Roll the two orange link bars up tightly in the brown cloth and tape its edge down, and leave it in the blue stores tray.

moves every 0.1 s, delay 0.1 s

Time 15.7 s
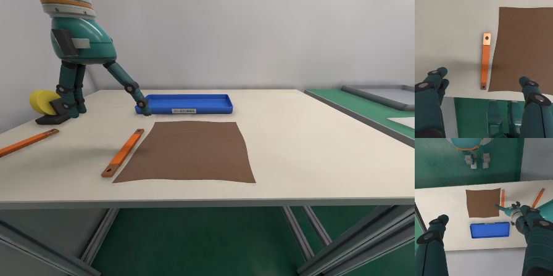C534 R489445294501600500400501500124t500429646i512570647m488570647e553416280 L449531319500600500600500502124t500571646i512430647m488430647e389472276 E500534

R521536502t500509499i500490499m500490499e533501499 L501506500t500491500i500511500m500511500
R520535502t500507500i500489500m500489500e529506501 L500505500t500493500i500511500m500511500
R520535502t500506500i500489500m500489500e528513504 L499506500t500494500i500511500m500511500
R520536502t500506500i500488500m500488500e526516505 L500506500t500494500i500511500m500511500
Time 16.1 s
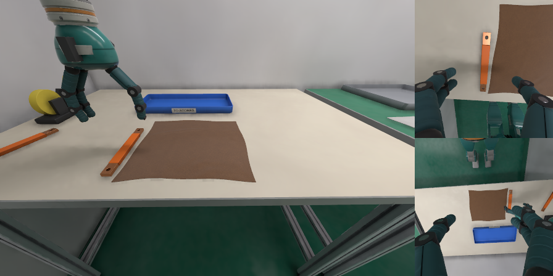C534 R498460295500600500400500500098t500441646i512556647m488556647e567417281 L449533319500600500600500502097t500559646i512445647m488445647e389473276 E500534

R520535502t500507500i500489500m500489500 L501505500t500494500i500511500m500511500
R521536503t500507500i500489500m500489500 L500507500t500493500i500511500m500511500
R520535503t500508500i500488500m500488500 L500506500t500492500i500511500m500511500
R520536502t500508500i500488500m500488500 L500506500500501500500t500491500i500512500m500512500
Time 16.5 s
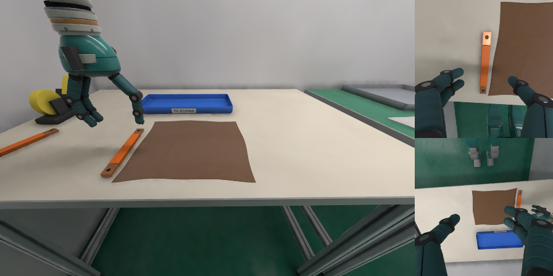C534 R506476296500600499400500500077t500449646i512542647m488542647e578424283 L449536319500600500600500502077t500552646i512458647m488458647e389474276 E500534

R520536502t500509500i500488500m500488500 L500505500t500491500i500512500m500512500
R521536502t500509500i500494500m500494500 L500506500t500491500i500512500m500512500
R521535502t500509500i500495500m500495500 L500506500t500491500i500506500m500506500
R520535502t500512500i500496500m500496500 L500506500t500489500i500505500m500505500
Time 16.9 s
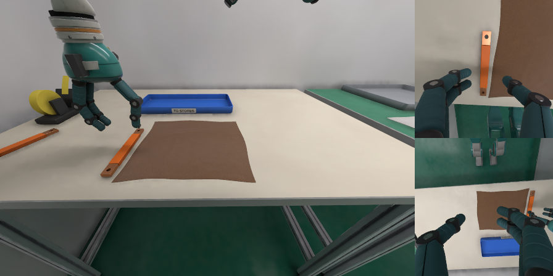C534 R515492297500600499400500500055t500459646i512531647m488531647e587433283 L449538319500600500600500501053t500541646i512471647m488471647e389476276 E500534

R520536503t500508500i500499500m500499500 L500506500t500488500
R520536503t500507498i500492498m500492498 L500506500t500497499i500504499m500504499
R520536502t500504500i500499500m500499500 L500506500t500489497i500510497m500510497
R521536502501500500500t500507499i500495499m500495499 L500505500t500496499i500502499m500502499
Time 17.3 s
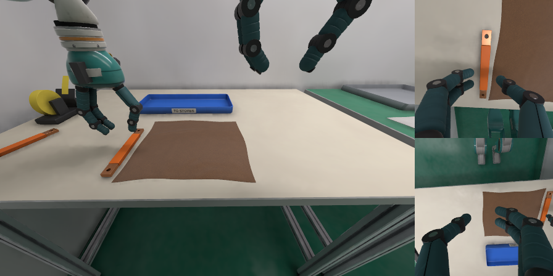C534 R524507297500600499400500500039t500469645i512526646m488526646e595441283 L449541319500600500600500501038t500531646i512475646m488475646e389477275 E500534

R521536502t500514497i500491498m500491498 L500506500t500489498i500506499m500506499
R520535502t500501500i500501500m500501500 L500506500t500500501i500495501m500495501
R520535502i500504501m500504501 L500506500
R520536503 L500505500i500495501m500495501
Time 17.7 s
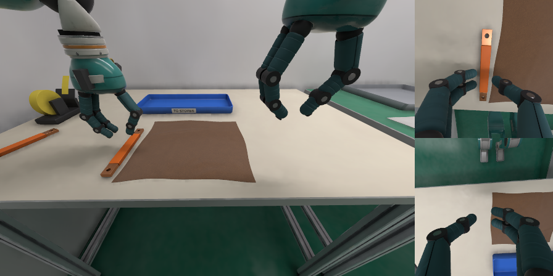C534 R533522298500600500400500500028t500477644i512522645m488522645e603450280 L449543319500600500600500501028t500523644i512479646m488479646e389478275 E500534

R519534502t500497501e513514492 L500505500
R512521501 L501504500
hold
R500501500
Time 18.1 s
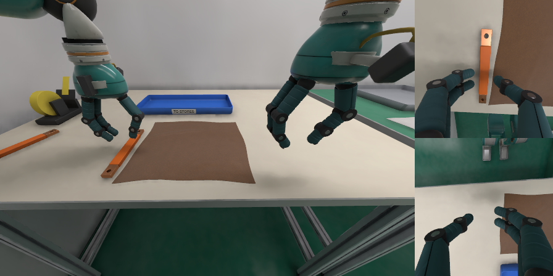C534 R539532298500600500400500499037t500472646i512527647m488527647e607454277 L449543318500600500600500501033t500526645i512475646m488475646e389477274 E500534

hold
L499499500
hold
L500503499
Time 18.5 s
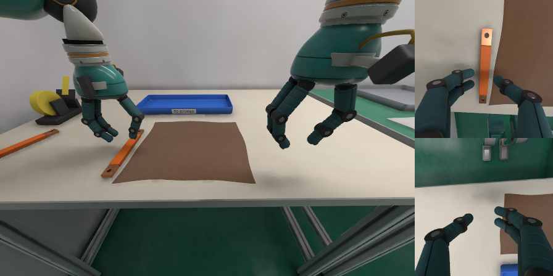C534 R539532298500600500400500499037t500472646i512527647m488527647e607454277 L449544318500600500600500501033t500526645i512475646m488475646e389477274 E500534

L499510498
L499515497
L499515498
L499510499
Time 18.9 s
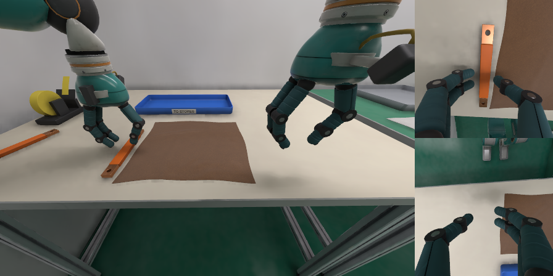C534 R538532298500600500400500499037t500472646i512527647m488527647e607454277 L448549317500600500600500501033t500526645i512475646m488475646e389480273 E500534

L500504500
L500501500
hold
hold
L500501500
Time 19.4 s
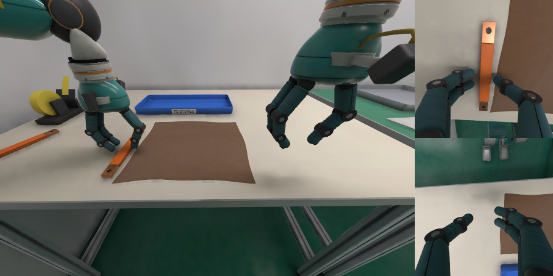C534 R538532298500600500400500499037t500472646i512527647m488527647e607454278 L448550317500600500600500501033t500526645i512475646m488475646e389480273 E500534

L500503500
L500505500
L500506500
L500506500
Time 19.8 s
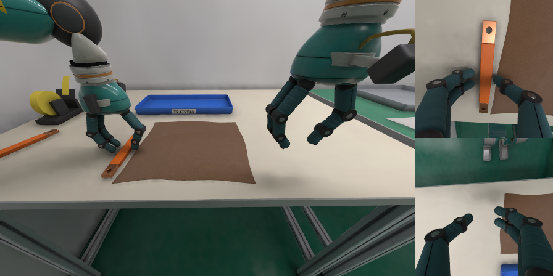C534 R538532298500600500400500499037t500472646i512527647m488527647e607454278 L448552317500600500600500501033t500526645i512475646m488475646e389481273 E500534

L500505500
L500500500
hold
Lt500502501
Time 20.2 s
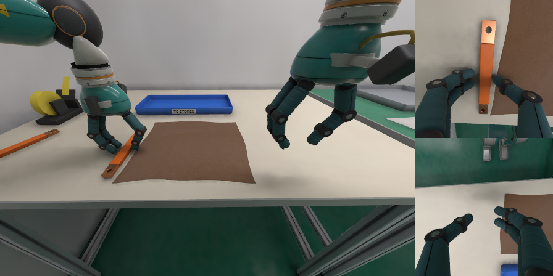C534 R538533298500600500400500499037t500472646i512527647m488527647e607454278 L448552317501600500600499501033t500525645i512475646m488475646e389481273 E500534

hold
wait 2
Lt500495500i500504500m500504500
hold
L500500500500501501500t500495500i500504500m500504500
